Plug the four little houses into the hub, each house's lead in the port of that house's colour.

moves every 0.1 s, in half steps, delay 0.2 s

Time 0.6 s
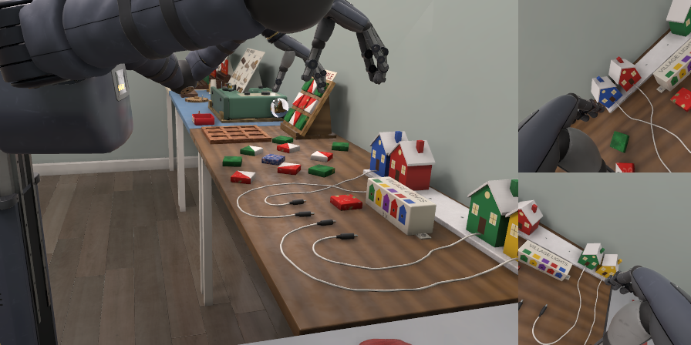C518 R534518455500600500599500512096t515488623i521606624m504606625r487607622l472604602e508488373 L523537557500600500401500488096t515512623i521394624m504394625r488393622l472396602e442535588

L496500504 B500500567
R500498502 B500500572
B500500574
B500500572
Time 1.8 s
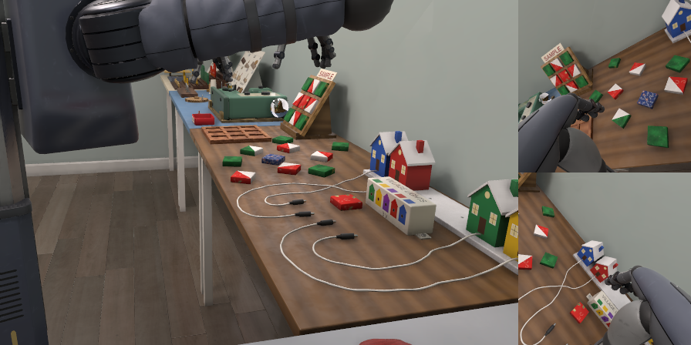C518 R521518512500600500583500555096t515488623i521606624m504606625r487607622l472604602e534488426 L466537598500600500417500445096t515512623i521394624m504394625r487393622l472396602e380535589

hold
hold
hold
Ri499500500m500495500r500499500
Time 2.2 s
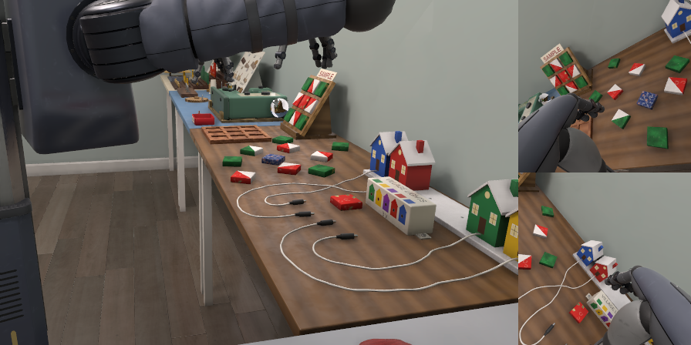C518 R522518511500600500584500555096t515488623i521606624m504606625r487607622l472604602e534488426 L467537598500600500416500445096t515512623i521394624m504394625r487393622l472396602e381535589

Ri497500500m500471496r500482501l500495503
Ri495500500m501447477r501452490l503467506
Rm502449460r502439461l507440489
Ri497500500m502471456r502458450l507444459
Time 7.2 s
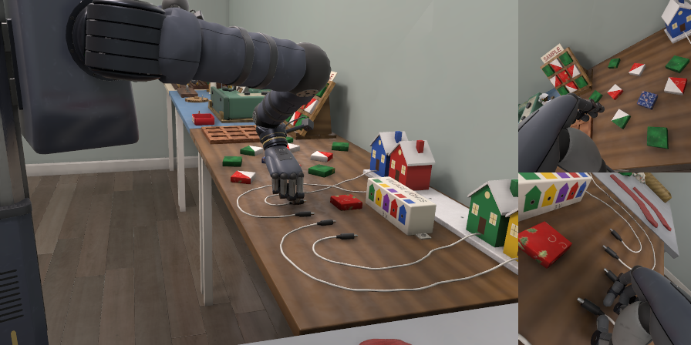C518 R520601511502600498536497407005t517532606i518559608m506543574r490540566l478539560e520518467 L467537598500600500416500445096t515512623i521394624m504394625r487393622l472396602e381535589

Rt500504500i500495500
Rt500504500i500496499
Rt500499499i500499499
Rt501506496i502493495m500500499r500500498l501501499
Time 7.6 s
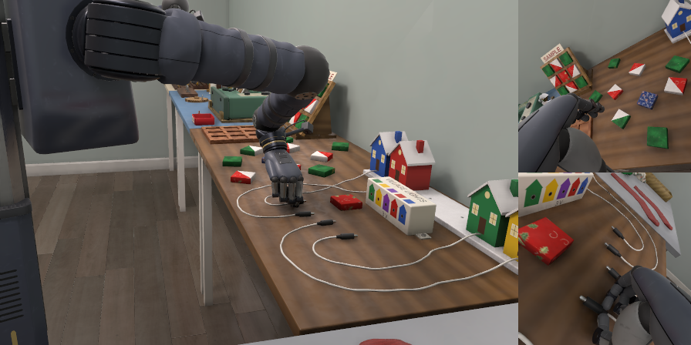C518 R520602511503600498536497407000t517535607i519554609m506543574r490540566l478539560e520519467 L467537598500600500416500445096t515512623i521394624m504394625r487393622l472396602e381535589

R500502500t502514491i503486490m500500497r500500497l501500497
Rt503520487i504482486m500500497r500500497l501500497
R502496498t503520488i504482487m500500497r500500497l501500497
R504482496i504482487m500500497r500500497l501500497
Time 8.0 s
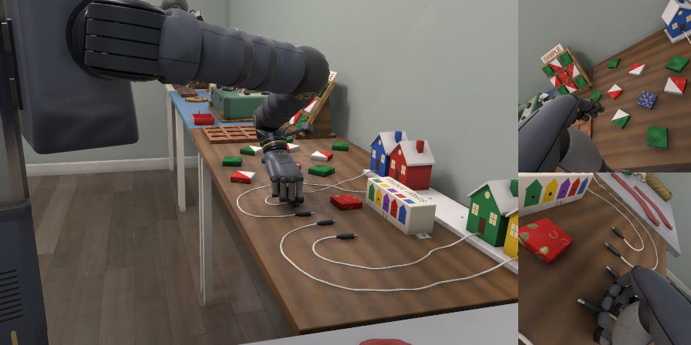C518 R520602511502600498536497407000t518536605i520552607m506543572r490540564l479539558e519519467 L467537598500600500416500445096t515512623i521394624m504394625r487393622l472396602e381535589

R509464491m500500497r500500497
R513444487t503520487i504481486m500500497r500500497l500500498
R517426485
R522412480t503521487m500500497r500501497l500501498
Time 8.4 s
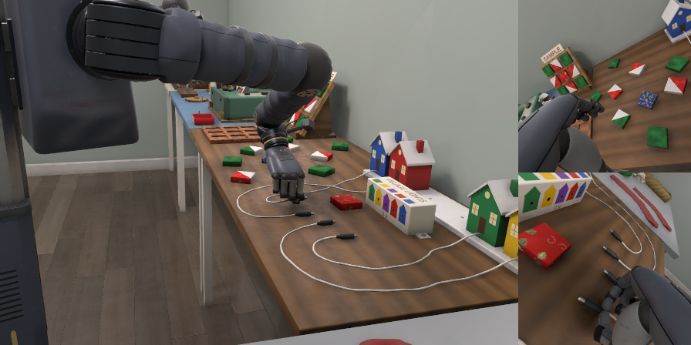C518 R521597510503600498536497407000t518537606i519551607m506544568r490540560l479539555e522514464 L467537598500600500416500445096t515512623i521394624m504394625r487393622l472396602e381535589

R526404478e521430468 Le498500500
R526402474i504481485m500500497l500501498e515414469
R531406467e513420465
R543418458t503521486m500501498r499501499l500501499e514428451
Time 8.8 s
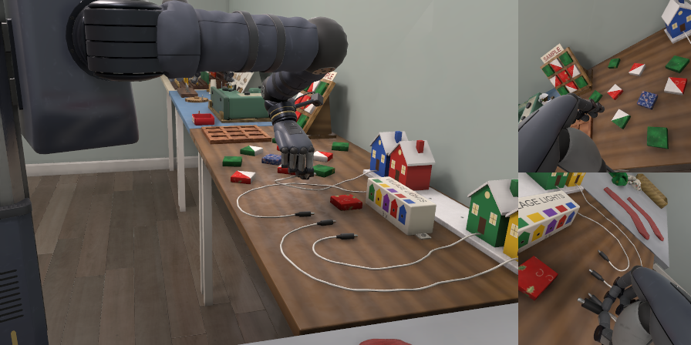C518 R526578506503600499536498407000t517537606i519551608m506544565r490540558l479540552e527499457 L467537598500600500416500445096t515512623i521394624m504394625r487393622l472396602e381535589

R554434445
R563456435502504502500
R568476428504506502500r500502499l500501500
R572494426504508502500
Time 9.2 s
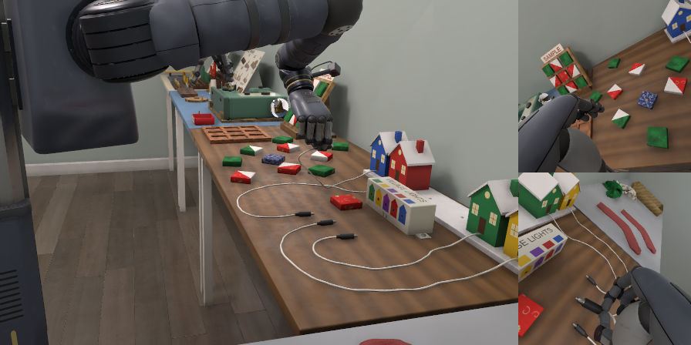C518 R536562496502600499536498407000t517537606i519551608m506545563r490541557l478541551e531488444 L467537598500600500416500445096t515512623i521394624m504394625r487393622l472396602e381535589

R570512428506508501500
R567534434506508501500
R556556447506508501500
R543578464504508502500
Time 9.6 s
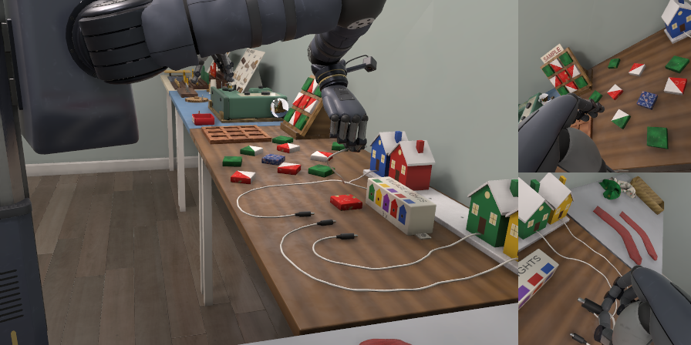C518 R550562481501600503531503405000t517537606i519551608m506545563r490543556l478542551e534489428 L467537598500600500416500445096t515512623i521394624m504394625r487393622l472396602e381535589

R530590479504508500500
R521592490e503542510
R514584497502502500500
R508570499
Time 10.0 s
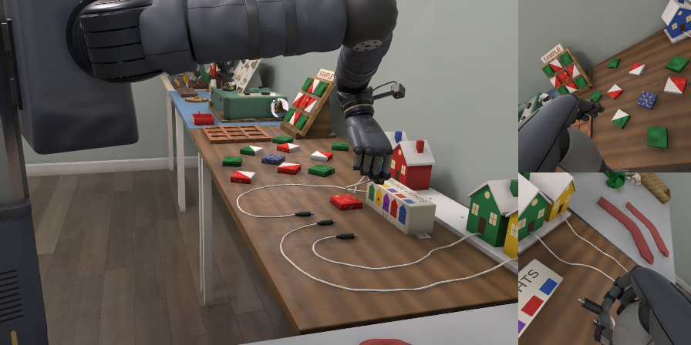C518 R559579474500600506525506403000t517537606i519551608m506545563r490543556l478542551e536498426 L467537598500600500416500445096t515512623i521394624m504394625r487393622l472396602e381535589

R506554500
R504538500
R504522500
R502508500
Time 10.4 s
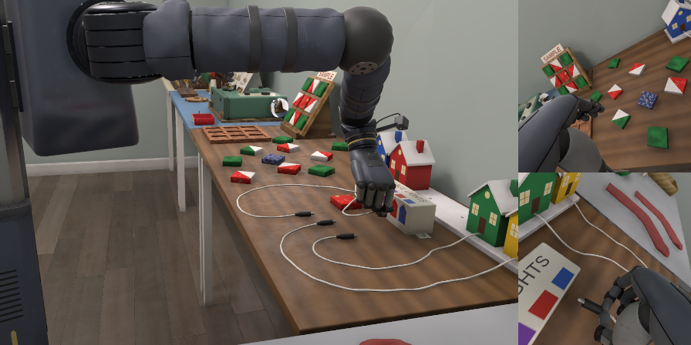C518 R561593474500600507525507403000t517537606i519551608m506545563r490543556l478542551e536505429 L467537598500600500416500445096t515512623i521394624m504394625r487393622l472396602e381536590

hold
hold
hold
R506500498
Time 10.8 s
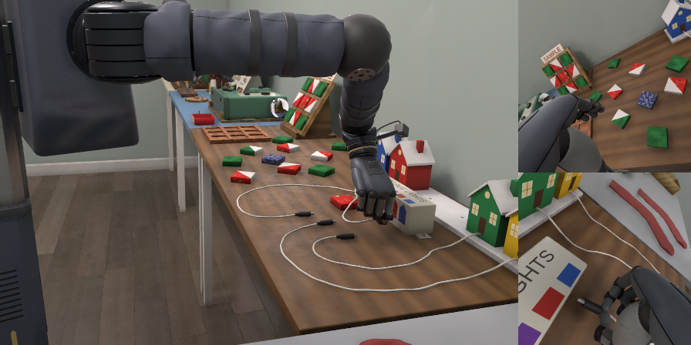C518 R561595474500600507525507403000t517537606i519551608m506545563r490543556l478542551e536506429 L467537598500600500416500445096t515512623i521394624m504394625r487393622l472396602e381536590

R510500495
R512500495
R514500497
R514500501
R510500503
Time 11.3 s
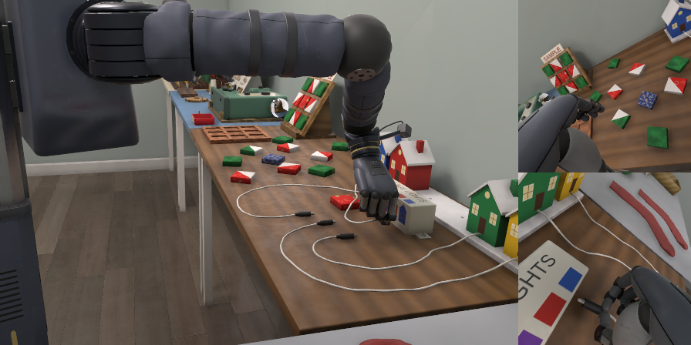C518 R563595473500600507525507403000t517537606i519551608m506545563r490543556l478542551e536506429 L467537598500600500416500445096t515512623i521394624m504394625r487393622l472396602e381536590

R508500503
R508498503
R509498507
R509498509
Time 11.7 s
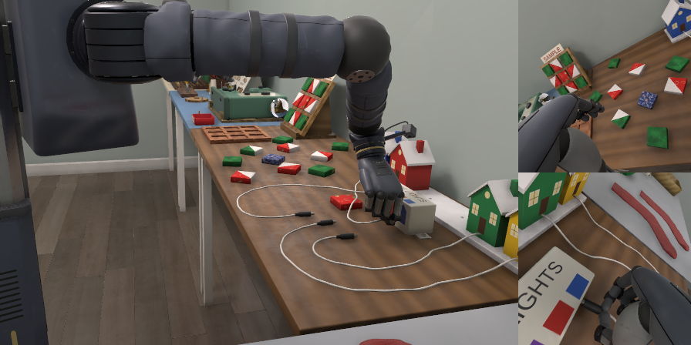C518 R566595473500600507525507403000t517537606i519551608m506545563r490543556l478542551e536506430 L467537598500600500416500445096t515512623i521394624m504394625r487393622l472396602e381536590

R511498509
R515498507
R517500507
R519500506
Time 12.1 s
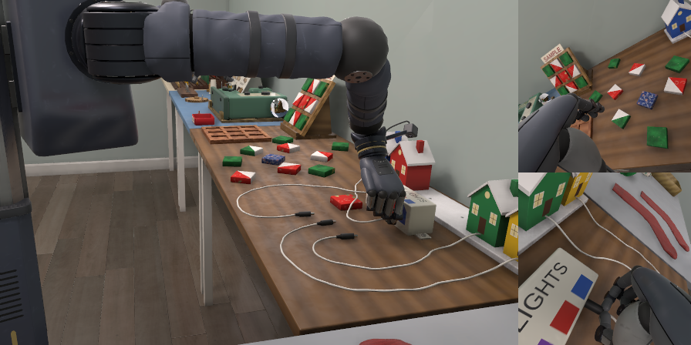C518 R567595474500600507525507403000t516537606i519551608m506545563r490543556l478542551e535507431 L466537598500600500416500445096t515512623i521394624m504394625r487393622l472396602e381536590

R523498506
R521498506t505521486i505480484
R519498506
hold
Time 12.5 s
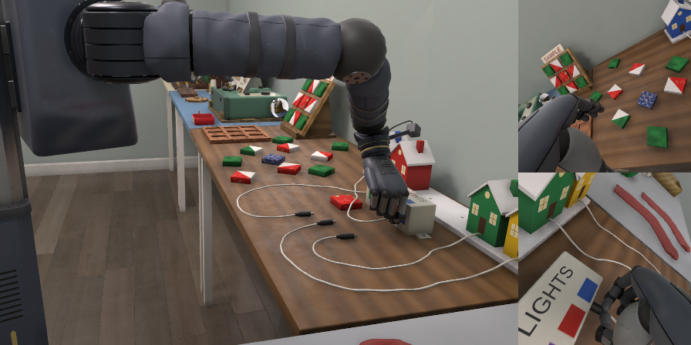C518 R568595475499600507525507403000t516537606i519551608m506545563r490543556l478542551e535507432 L466537598500600500416500445096t515512623i521394624m504394625r487393622l472396602e381536590

R518500504
hold
hold
R510500503
R502500500
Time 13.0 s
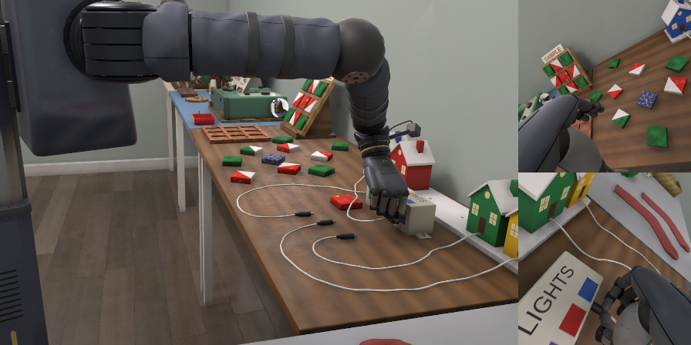C518 R568595475499600507525507403000t516537606i519552608m507545563r490543556l478542551e535507432 L466537598500600500416500445096t515512623i521394624m504394625r487393622l472396602e381536589

R498500500
R494500499
hold
hold
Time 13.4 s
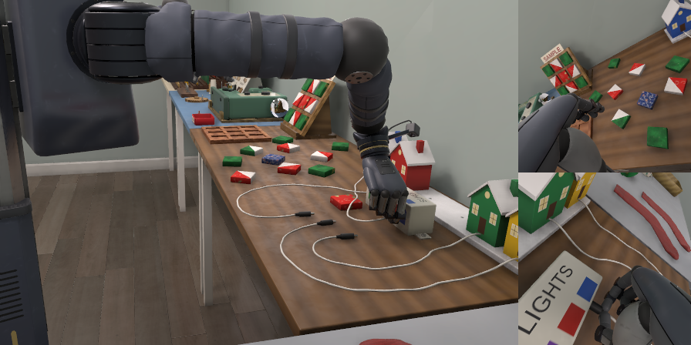C518 R568595475500600507525507403000t517537606i519551608m507545563r490543556l478542551e535507431 L467537598500600500416500445096t515512623i521394624m504394625r487393622l472396602e381536590

R500500502
R504500502t502515492i503488489m500500502r500499502l501499501
R502500502t501502498i500503497m500499507r500499504l501499503
R500498500t500492500i498515499r500497507l501498507
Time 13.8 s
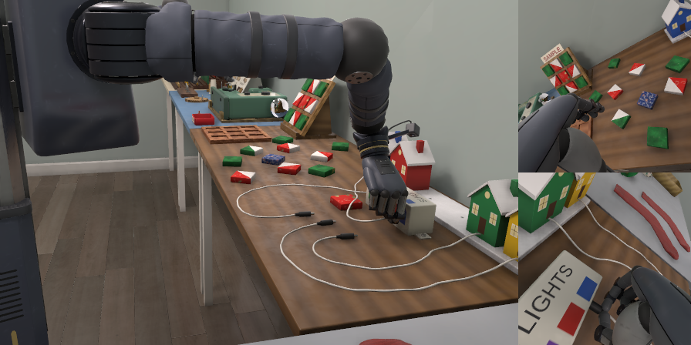C518 R568595475500600507525507403000t517537606i519551608m507545563r490543556l478542551e535507432 L467537598500600500416500445096t515512623i521394624m504394625r487393622l472396602e381536590

R498486498t500489501i498516500m500500508r500498507
R494472497t500488502i498513501r500499505
R484464501t500495500i499504500m500500504l500500502
R471468508r500500502
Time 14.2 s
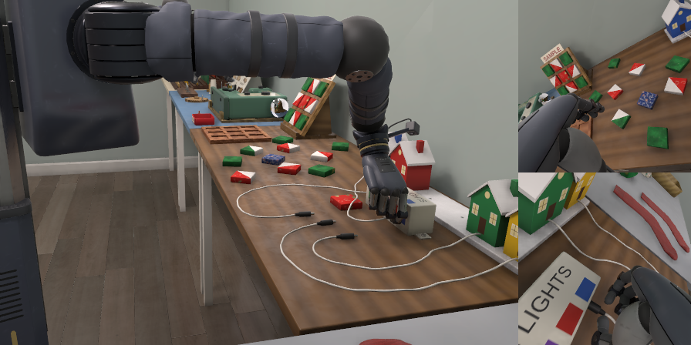C518 R567592475500600507525507403014t517527607i517568608m507544573r490540564l479540558e535505430 L467537598500600500416500445096t515512623i521394624m504394625r487393622l472396602e381536590

R453482518498502500500i500499500l500499501
R436498527496504498500
R419508535494506499500
R409512540494506500500
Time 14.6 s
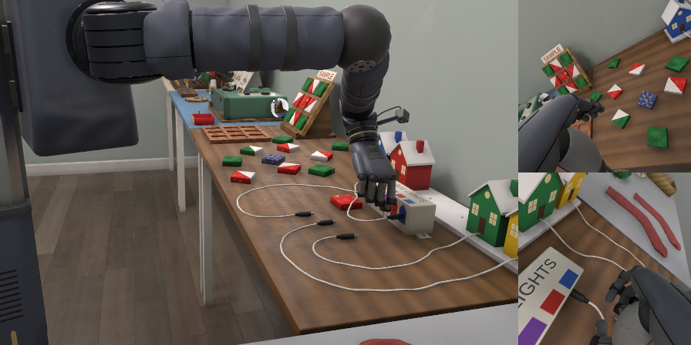C518 R558588478501600506523505403015t517526606i517568607m507543574r490540566l479539560e535503432 L467537598500600500416500445096t515512623i521394624m504394625r487393622l472396602e381536590

R407512540494506500500
R407512540494504499500
R413516537494504499500e483512558
R423518534496504500500
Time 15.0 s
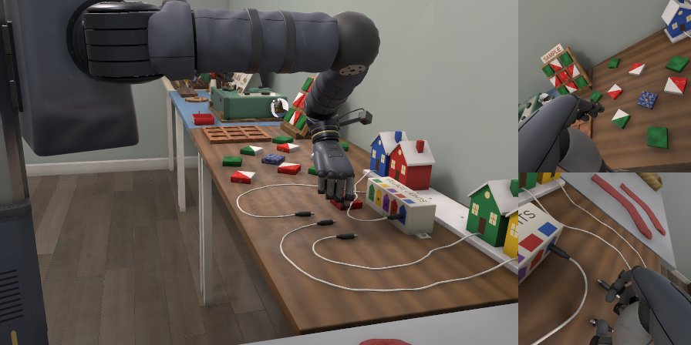C518 R538590486502600501520501402015t517526606i517568607m507543574r490540566l479539560e533505442 L467537598500600500416500445096t515512623i521394624m504394625r487393622l472396602e381536590

R438518527496504500500
R451520520496504500500
R467516515
R479512508
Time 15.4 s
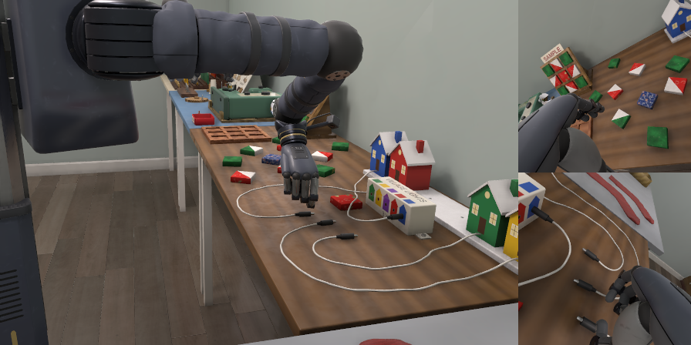C518 R525594492503600498517497401015t517526606i517568607m507543574r490540566l479539560e529509452 L467537598500600500416500445096t515512623i521394624m504394625r487393622l472396602e381535589

R488506505
hold
hold
hold
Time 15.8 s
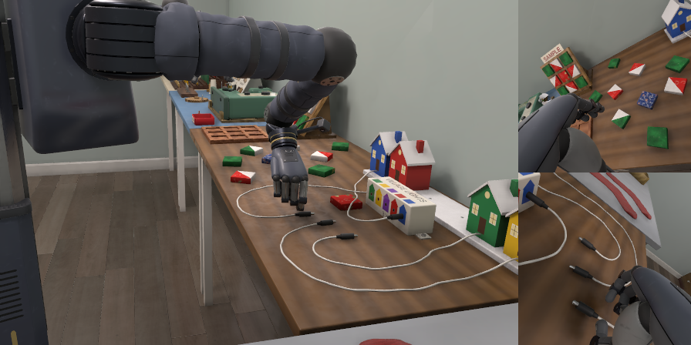C518 R521596494502600498516497401015t517526606i517568607m507543574r490540566l479539560e528511454 L467537598500600500416500445096t515512623i521394624m504394625r487393622l472396602e381535589

R502510498t500505500i500495500
R502520498
R502524498i500495500
R500520500i500495500
R500516500t500501500i500495500
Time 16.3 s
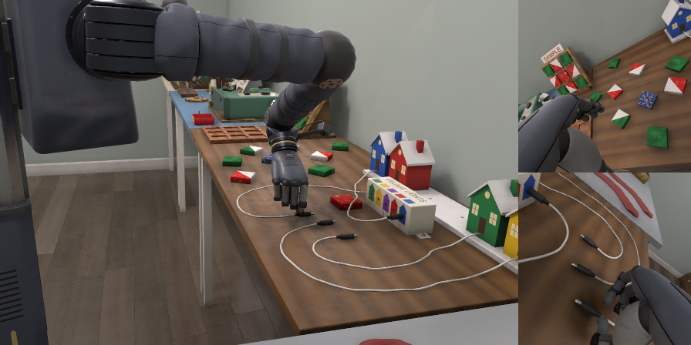C518 R522599493502600498516497401008t517530606i518563608m507543574r490540566l479539560e528513454 L467537598500600500416500445096t515512623i521394624m504394625r487393622l472396602e381535589

R500512500t500502500i500495500
Rt500503500i500495500
R500504500t501504500i501495500
Ri501495500
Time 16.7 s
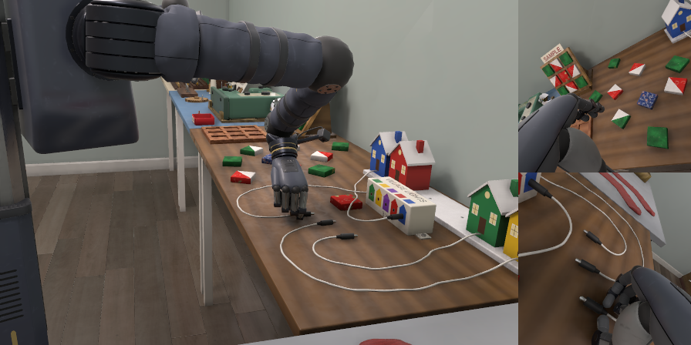C518 R522602493502600498516497401003t517533606i518557608m507543574r490540566l479539560e528514455 L467537598500600500416500445096t515512623i521394624m504394625r487393622l472396602e381535589

Rt500503500i500495500
Rt500502498i500497498r500500499
Rt501510494i502490493m500500497r500500498l500501498
R500498498t502517488i504484487r500500497l501500497
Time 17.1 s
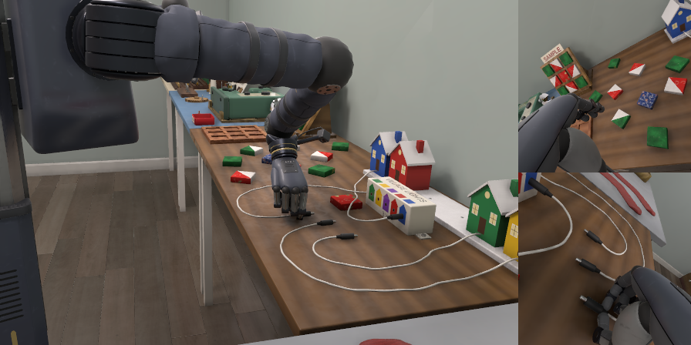C518 R522602493502600498516497401000t517535607i519554608m507543574r490540566l479539560e528514455 L467537598500600500416500445096t515512623i521394624m504394625r487393622l472396602e381535589

R504488498t503520487i504481486m500500497r500500497l501501497
R508474497t503520488m500500497r500500497l501501497
R512458495500498500500i504483488m500500497r500500497
R517448493498498500500i504482487m500500497r500500497l500500498
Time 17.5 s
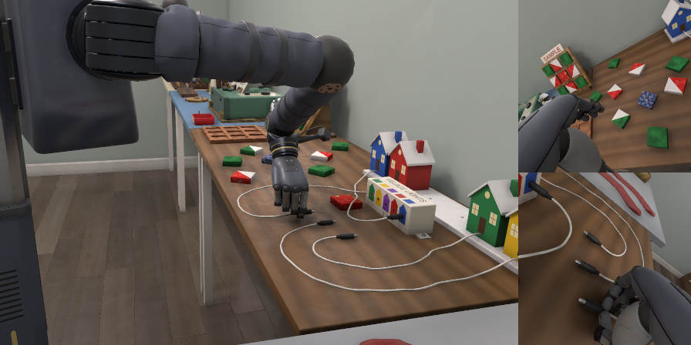C518 R523600493502600498516497401000t517537605i519551607m507544570r490540562l479540556e528513454 L467537598500600500416500445096t515512623i521394624m504394625r487393622l472396602e381535589

R529450490494498499500t503520487m500500497r500500497l500500498
R539462487490498499500
R556480479486496497500t504521487i505481486m500500497r500501498l500501498
R570492474484494495500
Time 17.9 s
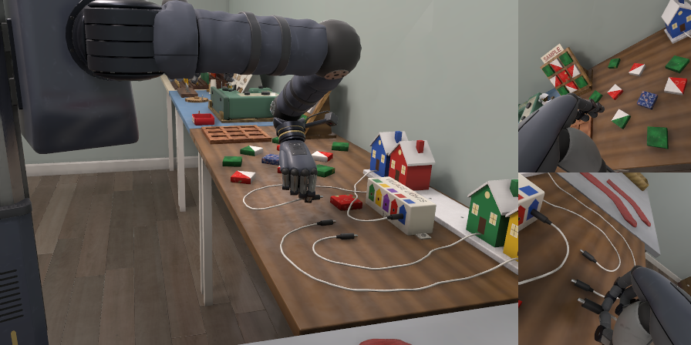C518 R528590491503600494518494402000t516537605i519551607m507544567r490540559l479540553e530507451 L467537598500600500416500445096t515512623i521394624m504394625r487393622l472396602e381535589

R582498469482494496500
R586500469480494496500i505481485m500501498r500501499l500501499
R580504471482494496500
R570508476484494495500
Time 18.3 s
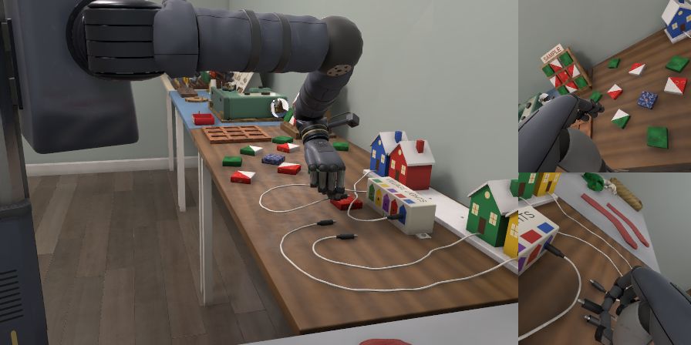C518 R545589484506598481522480404000t516537606i519551608m507544564r490541558l478541552e530507451 L467537598500600500416500445096t515512623i521394624m504394625r487393622l472396602e381535589

R555518485r499501499l500500499
R540526495
R526524500500500498500
R516518501
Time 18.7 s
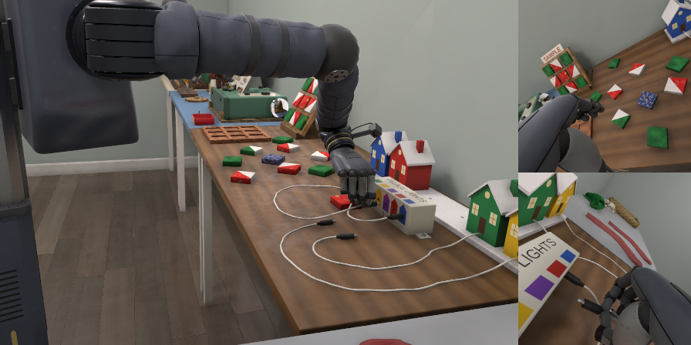C518 R557592481508596474524473407000t516537606i519551608m507545563r490542556l478542551e529511453 L467537598500600500416500445096t515512623i521394624m504394625r487393622l472396602e381535589

hold
R500504500
hold
hold
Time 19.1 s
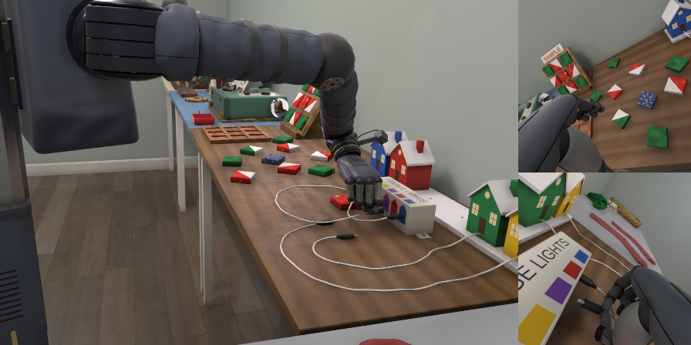C518 R559595481508596474523472407000t516537606i519551608m507545563r490542556l478542551e528513454 L467537598500600500416500445096t515512623i521394624m504394625r487393622l472396602e381535589

R506498498
R512498497
R514498497
R512498499
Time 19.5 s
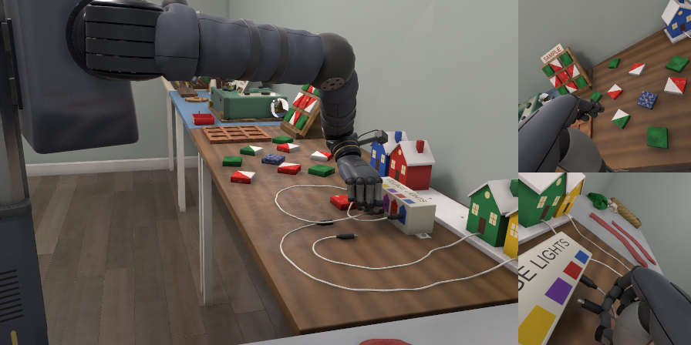C518 R561594481509596474523473407000t516537606i519551608m507545563r490542556l478542551e528513454 L467537598500600500416500445096t515512623i521394624m504394625r487393622l472396602e381535589

R512498501
R510500501
R510500503
R508500503
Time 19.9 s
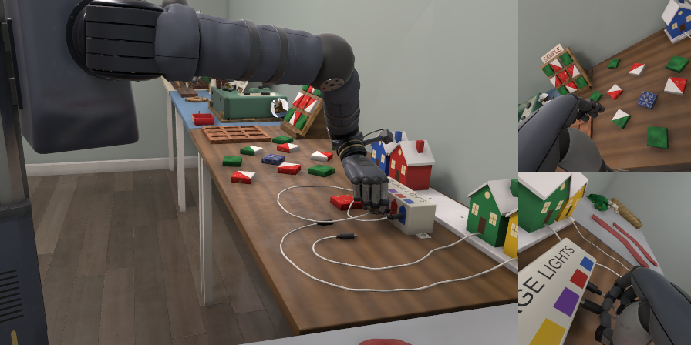C518 R563594481508596474523473407000t516537606i519551608m507545563r490542556l478542551e528513455 L467537598500600500416500445096t515512623i521394624m504394625r487393622l472396602e381535589

R506500505
R504500506
R504500506
R507502507
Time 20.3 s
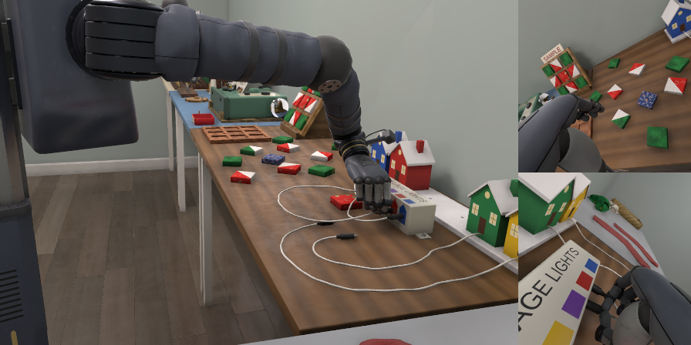C518 R564594481509596474523472407000t516538606i519551608m507545563r490542556l478542551e527514456 L467537598500600500416500445096t515512623i521394624m504394625r487393622l472396602e381535589

R511502507
R512500505
R516500505
R516500505
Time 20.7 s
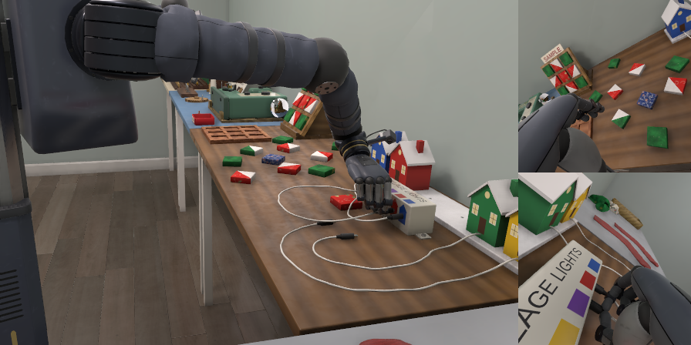C518 R565594482508596474523472407000t516538606i519552608m507545563r490542556l478542551e526515457 L466537598500600500416500445096t515512623i521394624m504394625r487393622l472396602e381535589

R516500505
R520500504
hold
hold
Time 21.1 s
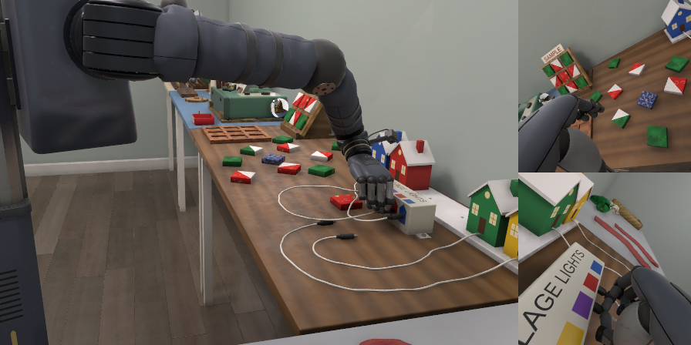C518 R566594483508596474523472407000t515538606i519552608m507545563r490542556l478542551e525516458 L466537598500600500416500445096t515512623i521394624m504394625r487393622l472396602e381535589

hold
hold
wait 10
R510502501
R502502500
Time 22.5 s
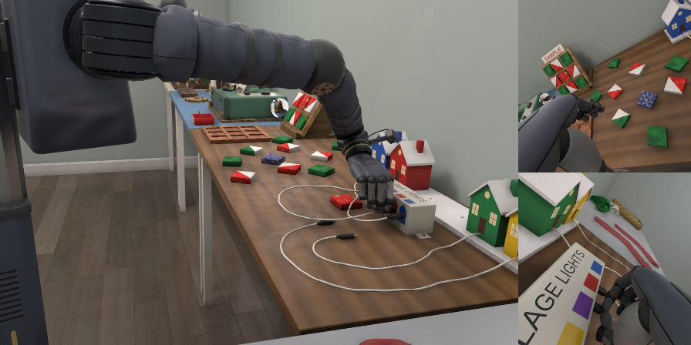C518 R566594483508596474523472407000t515538606i519552608m507545563r490542556l478542551e526516458 L466537598500600500416500445096t515512623i521394624m504394625r487393622l472396602e381535589

R498502498
R494502499
hold
hold
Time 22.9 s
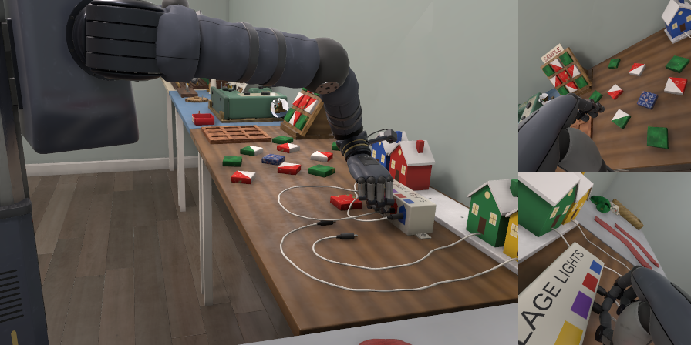C518 R566594483509596474523473407000t516537606i519551608m507545563r490542556l478542551e527515457 L467537598500600500416500445096t515512623i521394624m504394625r487393622l472396602e381535589

R500500500r500501500
R504500502t503515491i503488490m500500502r500500501l500499501
Rt502501498i500503497m500500504r500499504l501498505
R500498500t501492499i498515500m499499509r500499506l500499506
R498488500t501488501i498516500r500499505l501499507
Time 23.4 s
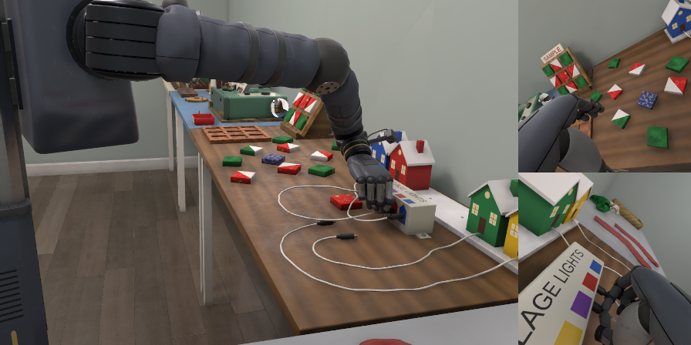C518 R566594483508596474523473407000t516537606i519552608m507545564r490542557l478541551e526515457 L467537598500600500416500445096t515512623i521394624m504394625r487393622l472396602e381535589

R496476498t500488502r500500502
R490468497502500500500t500495501i500504500m500500502r500500502l501499503
R481470494504502502500m500500502r500500502
R470482482508504501500i500499500r500500502
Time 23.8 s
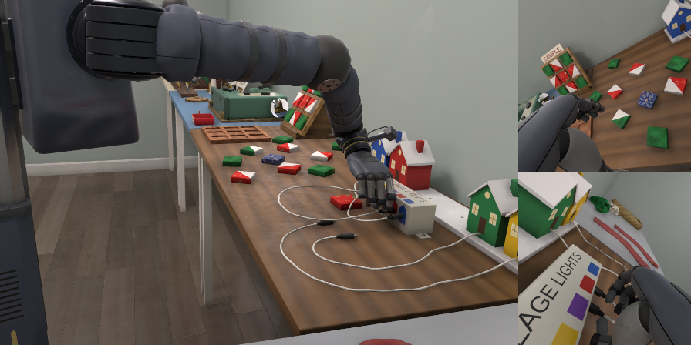C518 R565591483509596474523473407015t517526607i517568608m506544572r490541563l479539559e528511455 L467537598500600500416500445096t515512623i521394624m504394625r487393622l472396602e381535589

R461496469510504503500r500500502
R448506456514506505500
R438512451518508504500r500499501
R436516451520508504500e520482426 Le500502500
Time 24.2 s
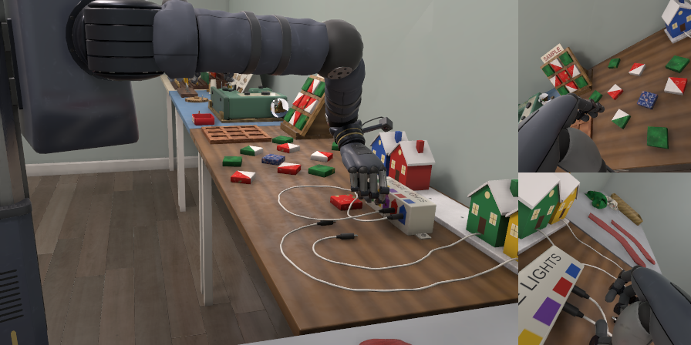C518 R558588478507598480522479405015t518526607i517568608m506543574r490541565l479539560e532506445 L467537598500600500416500445096t515512623i521394624m504394625r487393622l472396602e381535589

R442518455518508504500
R453522464514506505500
R466522473510504503500
R476520482506504503500
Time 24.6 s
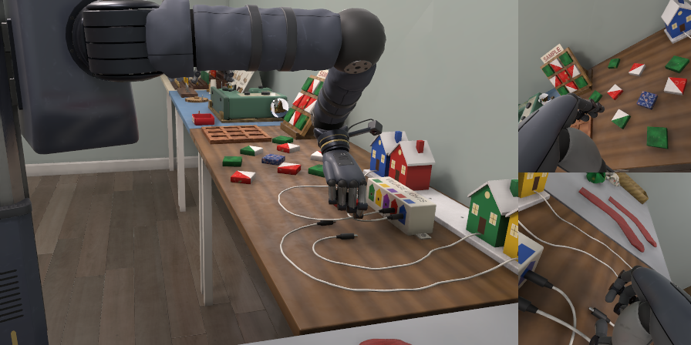C518 R545592469504600493516493402015t518526607i517568608m506543574r490540566l479539560e535504430 L467537598500600500416500445096t515512623i521394624m504394625r487393622l472396602e381535589

R485514489502502502500
R494506495
hold
hold
